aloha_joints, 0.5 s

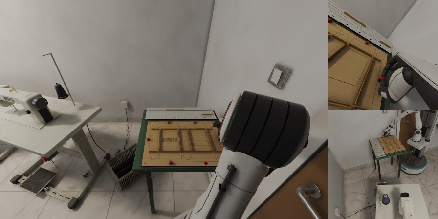R joints 57 10 120 36 25 -67, 421 -425 832, 0 0 -100, 84 -54 0, 0, tips 22 52 154, 28 81 156, 9 64 91, -14 60 82, -31 58 74. Torso joints 390. Base. Head -23 36. Camera 21 121 1473, 75 -31 -59, -39 -92 0
[1.000, 0.168, 2.087, 0.626, 0.441, -1.167, 0.00, 0.022, 0.052, 0.154, 0.028, 0.081, 0.156, 0.009, 0.064, 0.091, -0.014, 0.060, 0.082, -0.031, 0.058, 0.074, 0.390, 0.000, 0.000, 0.000, -0.400, 0.627]

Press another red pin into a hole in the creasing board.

[0.998, 0.169, 2.094, 0.640, 0.433, -1.176, 0.00, 0.027, 0.073, 0.142, 0.030, 0.060, 0.144, 0.009, 0.064, 0.090, -0.014, 0.061, 0.080, -0.031, 0.059, 0.073, 0.390, 0.000, 0.000, 0.000, -0.400, 0.627]
